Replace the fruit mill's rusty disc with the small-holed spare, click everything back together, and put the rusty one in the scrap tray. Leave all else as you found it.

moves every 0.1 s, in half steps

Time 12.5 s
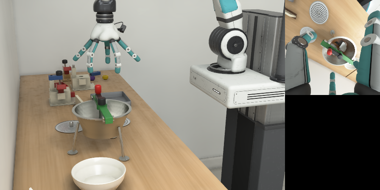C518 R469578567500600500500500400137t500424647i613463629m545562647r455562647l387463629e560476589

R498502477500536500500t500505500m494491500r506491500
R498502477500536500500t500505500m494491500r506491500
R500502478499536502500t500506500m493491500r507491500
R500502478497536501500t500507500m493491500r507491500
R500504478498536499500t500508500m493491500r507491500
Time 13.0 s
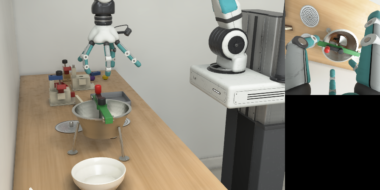C518 R468579560500600500467500406109t500433647i613463629m535549647r465549647l387463629e558476587

R500506478500536500500t500508500m493491500r507491500
R499506480500536500500t500508500m493491500r507491500
R499506480499536502500t500508500m497496500r503496500
R499508480499534502500t500508500m497496500r503496500
R500510481500534500500t500510500
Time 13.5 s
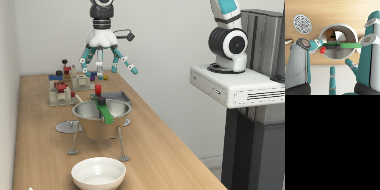C518 R467581553500600500435500424083t500447647i613463629m528538647r472538647l387463629e556477585

R500510481500536500500t500501499m499498499r501498499
R500512481500536500500t500513497i498501501m493490497r507490497l502501501
R501514484497536501500t500502500i500500499m500499500r500499500l500500499
R499516487497536501500t500502500i501500499m500499500r500499500l499500499
R499518490500536500500t500499501m503504501r497504501
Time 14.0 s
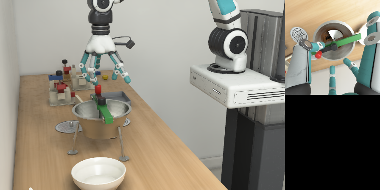C518 R467585548500600500414500450072t500454646i613463629m525534646r475534646l387463629e553478583

R501520491500536500500
R502520494500532500500
R501518498500528500500
R502510501500518500500
hold
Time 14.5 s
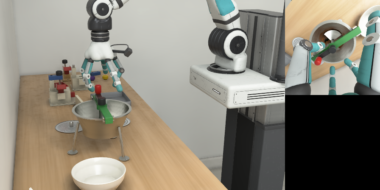C518 R467590547500600501404501472074t500455646i613463629m527536646r473536646l387463629e550480581

R502498504
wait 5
R502496504
hold
hold
R502498504
hold
R501500503t500501500m499499500r501499500
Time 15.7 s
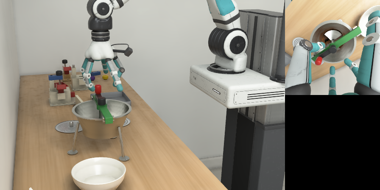C518 R467590547500600501404500472074t500455646i613463629m527536646r473536646l387463629e551479581

R501512503t500505500m497496500r503496500
R501528503
R502548501t500505500m497496500r503496500
R502562501t500504500m497496500r503496500
R503562502t500504500
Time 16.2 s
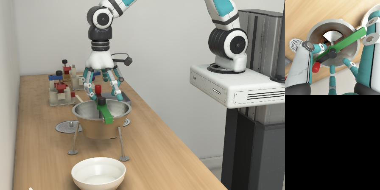C518 R467599547500600501404501472062t500461646i613463629m523531646r477531646l387463629e546482579

R502554504t500504500m497496500r503496500
R502540504499500502500t500504500m497496500r503496500
R502526504t500504500
R503512502t500504500m497496500r503496500
Rt500504500m497496500r503496500
